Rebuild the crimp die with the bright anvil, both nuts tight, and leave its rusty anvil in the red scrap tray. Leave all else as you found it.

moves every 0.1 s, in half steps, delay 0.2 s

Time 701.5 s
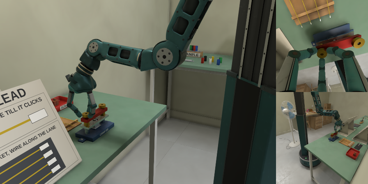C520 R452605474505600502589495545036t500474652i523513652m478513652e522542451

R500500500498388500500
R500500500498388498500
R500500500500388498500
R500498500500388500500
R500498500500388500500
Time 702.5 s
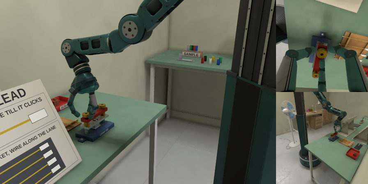C520 R452605474496600503416495555042t500471652i526515653m475515653e497524458

R500500498502388500500
R500500498502388500500
R500500500500388500500
R500502500500388500500
R500502500502388500500
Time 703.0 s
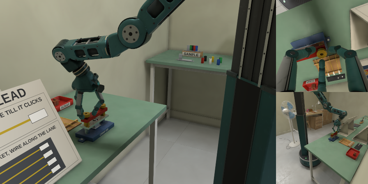C520 R452605474495600498410495456042t500471652i526515653m475515653e502530449

R500500498502388502500
R500500498500388502500
R500500500500388500500
R500500500500388500500
R500502500500388502500
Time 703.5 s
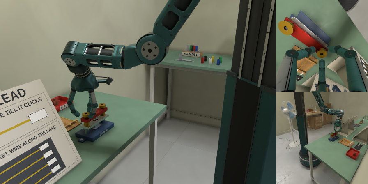C520 R452605474500600494494494400042t500471652i526515653m475515653e516540444

R502502500500390502500
R502500500498392502500
R500498500500418502500
R498500502500460502500
hold
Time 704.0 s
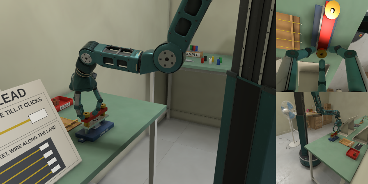C520 R452605474504600497581494441042t500471652i526515653m475515653e527545444

hold
R500500498
hold
hold
R502500498
hold
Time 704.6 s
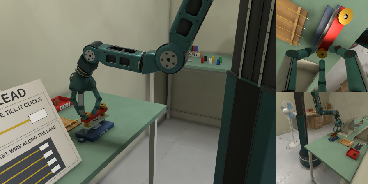C520 R452605474504600497586495449042t500471652i526515653m475515653e527545445

hold
hold
R498502500t500505501i494497500m505497500
R498502502t500510501i490494500m510494500
Rt500506500i495497499m505497499
Rt500505498i493496497m507496497
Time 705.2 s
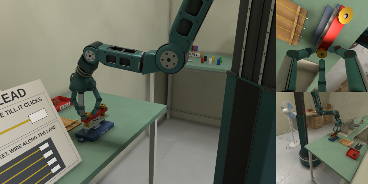C520 R452605474504600497586495449033t500475653i522513653m478512653e527545445

R500500500502512500500t500508496i489493495m511494495
R500500500502532500500t500512495i485491493m514492493
R502500500500564500500t500511496m513492494
R502500500500590500500
R502500500500606500500
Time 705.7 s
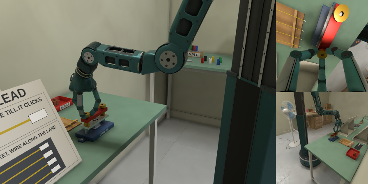C520 R452605475503600496571495429024t500480652i518510652m483510651e525544444

R502500498500612500500
R500500498500612500500
R500500498500612498500
R500500498500612498500
R500500498500612498500
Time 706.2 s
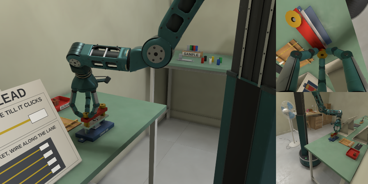C520 R452605475498600495477495403023t500480652i518510652m483510652e513539445

R500500498498612500500
R498500498498612500500
R498500498498612500500
R498498498498612500500
R498498498498612500500
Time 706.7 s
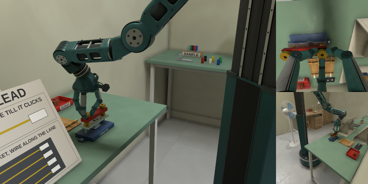C520 R452605475495600499405495470023t500480652i518510652m483510652e499528451

R498500498498612500500
R498500498498614500500
R496500498498614502500
R496500500500612502500
R498500500500612502500
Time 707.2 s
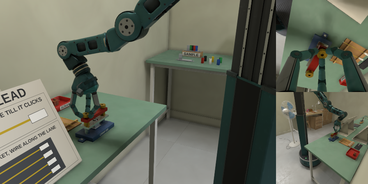C520 R452605474497600504427495568023t500480652i517510652m483510652e498524459

R498500500500612502500
R498500500498612502500
R498500502498612502500
R498500502500612500500
R498500502502612500500
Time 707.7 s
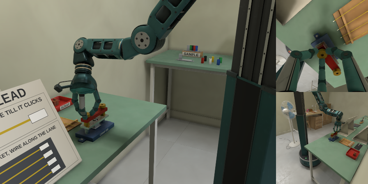C520 R452605474502600505522495597023t500480652i517510652m483510652e512535458

R500500502502610502500
R500500502500612502500
R500500502500612500500
R500500500500610500500
R500500500502604502500
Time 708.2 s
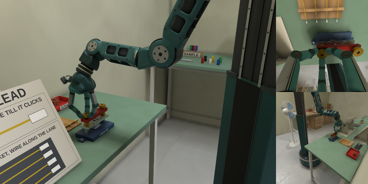C520 R452605474506600501595494530024t500480652i517510652m483510652e524543450

R500500500502570502500
R500500500500530502500
R500500500500506500500
hold
hold
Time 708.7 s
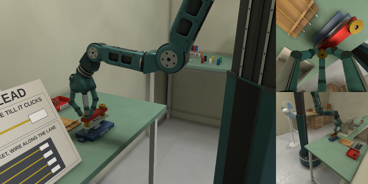C520 R452606474504600498598496478023t500480652i517510652m483510652e528545446

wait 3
R500500502
hold
hold
R500498502t500506497i492495496m508495496
R500498502500498500500t500501500i499499500m501499500
R500498500500486500500t500499500i501500500m499500500
R500498500500470500500t500499500i501501500m499501500
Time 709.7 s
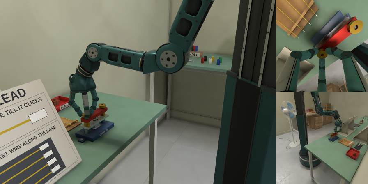C520 R452605475505600499598495480025t500480652i518510652m482510652e527545446

R500498500500438500500t500498499i502501499m499501499
R502500500500408498500t500497500m498501500
R500500500500396500500t500493500i506503500m494503500
R498500500498394500500
R500500500498392500500
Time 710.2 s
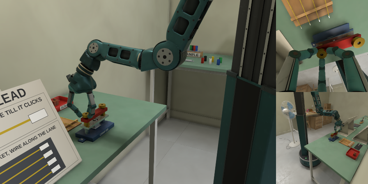C520 R452605475505600503591494541032t500475652i521512652m479512652e524543450

R500500500498392500500t500498500
R500500500500392500500
R500498500500394500500
R500498498500394498500
R500500500500394498500
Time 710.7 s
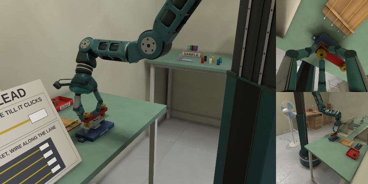C520 R452605475500600505515495599042t500471652i525514652m475515652e512535458

R498500500500394498500
R500498500500392500500
R500498500500392500500
R500500498500394498500
R500500498500394498500
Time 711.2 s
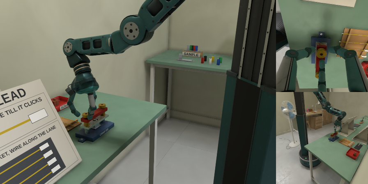C520 R452605475496600504425494566042t500471652i525514652m475515652e498525459

R500500500500394500500
R498500500500394500500
R498500498500392500500
R500500498502392500500
R502500500502394500500
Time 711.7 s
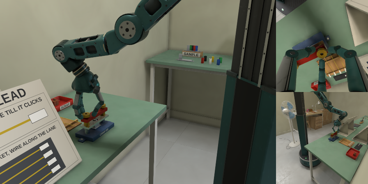C520 R452605475495600498404495473042t500471652i525514652m475515652e498527452

R502500500500394500500
R500500500500394500500
R500500500500392502500
R500500500502400502500
R502500500502438500500
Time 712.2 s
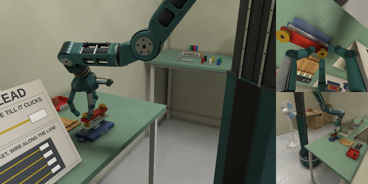C520 R452605475498600494471494404042t500471652i525514652m475515652e511538445

hold
hold
hold
hold
hold
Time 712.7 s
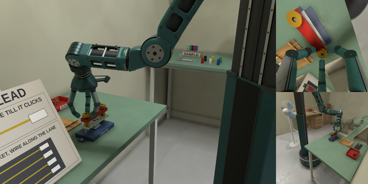C520 R452605475500600495498495400042t500471652i525514652m475515652e515540444

R502500500500500502500t500505500i495497500m505497500
R502502498t500511500i491495500m510494500
Rt500509500i493496500m508496500
R500500500498502500500t500510496i486492494m514492494
R500500500498514500500t500522488i472484481m529483481
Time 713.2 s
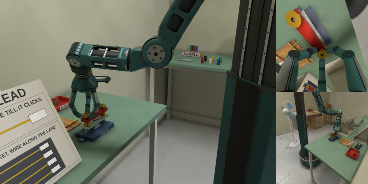C520 R452605475499600495498495400027t500479653i519511653m481511653e516540444

R500500500500532500500t500529483i465480473m535480472
R500498500500564500500t500527484i467481474
R502498498500592500500m533481474
R502498498500606500500t500528483i465479471m534480472
R502498498500610498500t500531480i461477466m538478467
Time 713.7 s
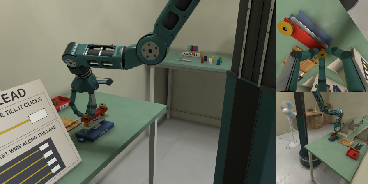C520 R452606475496600496455494411022t500481651i517510651m484509651e510537446

R500498498500610498500t500534476i458476460m541476461
R500498498500608500500t500535475i457475458m542476459
R500498498498608500500
R500496496498610500500
R498496498500610500500
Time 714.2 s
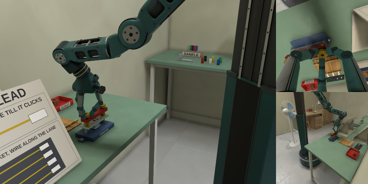C520 R452606475495600500400495492021t500482650i517510651m484509651e497526453

R498498498500608500500
R498498498500608502500
R498496498500610502500
R496498500500610502500
R496498500498610500500
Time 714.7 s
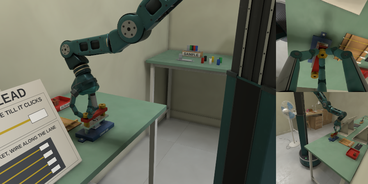C520 R453606474498600505441494580021t500482650i517510651m484509651e500527459

R496498500500610502500t500531479i460476463m539478465
R498498500500610502500t500534476i457475458m542476459
R498498502500610502500
R498498502500610502500i456475457
R498498504500612500500i457475458m541477459
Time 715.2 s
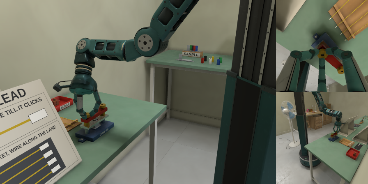C520 R452606474503600505537495593021t500482650i517510651m484509651e514537456

R498498504500604500500
R500498504502568502500
Rt500532478i459476459m545475457
Ri461477460m546474456
hold
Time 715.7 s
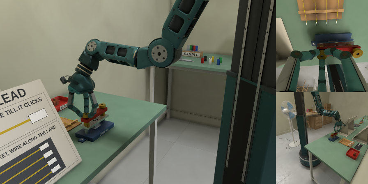C520 R451606475504600502588495548020t500484649i514508650m480512652e523542451

Rt500525485i468482473m539478470
R508498494500504498500t500509496i487493493m515492493
Rt500499500i500500501m500500501
R508498494t500499500i501500500m499500500
R508498496t500499499i501500499m499500499
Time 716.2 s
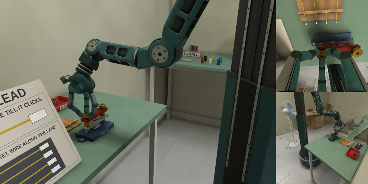C520 R451605475504600502588495548023t500483650i515509651m479512653e523542451

R508490496t500498499i500500498m499501499
R508476498t500494500i504503498m496502499
R516456503500502500500t500485502i513507500m491505500
R525438511498506502500t500481502i518510501m487508500
R539428518498508502500t500479502i519511502m484509500
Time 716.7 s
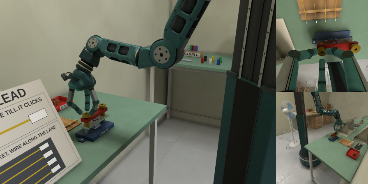C520 R453600475504600502589495546035t500475650i521512650m475514652e524543450

R549424522498510502500t500480501i518510501m484509500
R549426524498512502500t500480501i517510501m484509500
R545434522498510502500t500481500i517510500m483510500
R533452516498506500500t500481500i516510500m483510500
R520472509498504500500t500482500i516509500m483510500
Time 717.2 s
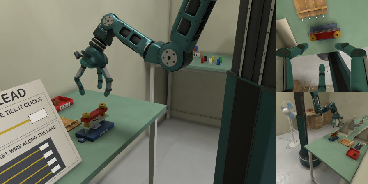C520 R465580480500600500593500538095t500443653i548528653m452528653e531545451

R508486504t500483500i516509500m484509500
Rt500483500i515509500m486508500
R500500500t500490500
Rt500495500
hold
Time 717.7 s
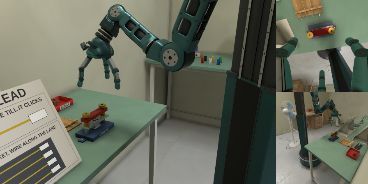C520 R467576481500600499593500536148t500416653i572542653m428542653e532545451

hold
hold
hold
hold
hold
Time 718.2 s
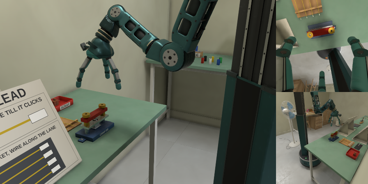C520 R467576481500600499593500536148t500415653i573542653m427542653e532545451

hold
hold
hold
hold
hold
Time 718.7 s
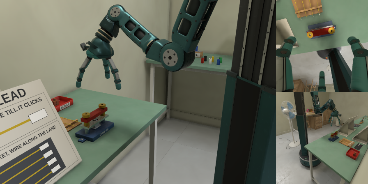C520 R467576481500600499593500536148t500415653i573542653m427542653e532545451

done
